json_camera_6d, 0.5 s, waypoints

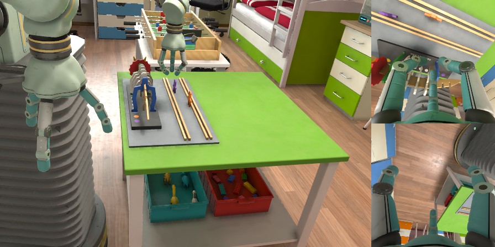R -220 20 584, -9 86 51, 2 -51 86, 142, tips 0 -82 147, 71 41 147, -71 41 147. L -53 -203 1266, -7 86 51, 87 30 -38, 26, tips 0 21 147, 18 -11 146, -18 -10 146. Base. Camera 650, 9 -86 -51
{"right": {"position": [-0.220, 0.020, 0.584], "rotation": [-0.996, -0.086, -0.026, 0.022, -0.509, 0.860], "gripper": 0.142, "thumb": [0.000, -0.082, 0.147], "index": [0.071, 0.041, 0.147], "middle": [-0.071, 0.041, 0.147]}, "left": {"position": [-0.053, -0.203, 1.266], "rotation": [0.483, -0.414, 0.772, 0.873, 0.302, -0.384], "gripper": 0.026, "thumb": [0.000, 0.021, 0.147], "index": [0.018, -0.011, 0.146], "middle": [-0.018, -0.010, 0.146]}, "base": [0.000, 0.000, 0.000]}

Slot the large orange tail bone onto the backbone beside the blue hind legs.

{"right": {"position": [-0.220, 0.021, 0.584], "rotation": [-0.996, -0.085, -0.025, 0.022, -0.509, 0.861], "gripper": 0.142, "thumb": [0.000, -0.082, 0.147], "index": [0.071, 0.041, 0.147], "middle": [-0.071, 0.041, 0.147]}, "left": {"position": [0.014, -0.175, 1.332], "rotation": [-0.147, -0.516, 0.844, 0.985, 0.000, 0.172], "gripper": 0.026, "thumb": [0.000, 0.021, 0.147], "index": [0.019, -0.011, 0.146], "middle": [-0.018, -0.011, 0.146]}, "base": [0.000, 0.000, 0.000]}
